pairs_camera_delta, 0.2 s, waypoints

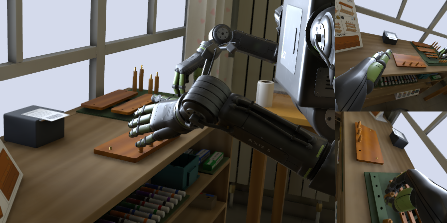R 59 -49 1701, -12 97 22, -88 0 -47, 4, tips 15 37 124, 23 56 125, 6 57 125, -10 41 58, -21 40 52. L 32 34 1090, 32 38 87, 92 9 -37, 30, tips 56 -104 75, 26 -144 96, 5 -154 102, -17 -144 97, -39 -121 88. Base. Camera 469, 6 -96 -26

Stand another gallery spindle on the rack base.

R: position x=-13 y=+4 z=-53 rotation rx=+0.0 ry=-6.7 rz=-2.1 grip=-4 thumb thumb_x=+1 thumb_y=+10 thumb_z=-3 index index_x=-1 index_y=-5 index_z=-2 middle middle_x=+0 middle_y=-5 middle_z=-1 ring ring_x=+0 ring_y=+1 ring_z=-2 little little_x=+0 little_y=+1 little_z=-1 | L: position x=+0 y=+0 z=+0 grip=-1 thumb thumb_x=+0 thumb_y=+0 thumb_z=+0 index index_x=+0 index_y=+1 index_z=+0 middle middle_x=+0 middle_y=+0 middle_z=+0 ring ring_x=+0 ring_y=+0 ring_z=+0 little little_x=-1 little_y=-2 little_z=-3 | base forward=+0 left=+0 turn_left=+0.0
